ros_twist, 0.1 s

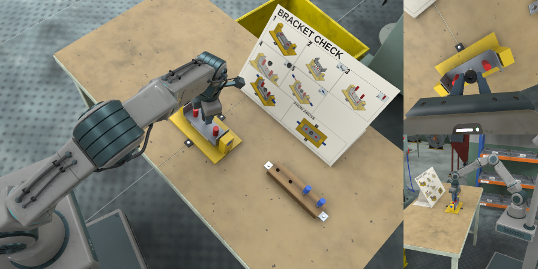R 619 111 92, 0 1 -100, -15 -99 0, 29. Base. Camera 342 -366 1013, 23 41 -88, 89 -45 2

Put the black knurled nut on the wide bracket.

twist: {linear: {x: -0.006, y: 0.004, z: -0.051}, angular: {x: -0.02, y: -0.03, z: 0.01}}
gripper: {position: 0.000}
cmd_vel: {linear: {x: 0.000, y: 0.000}, angular: {z: 0.00}}
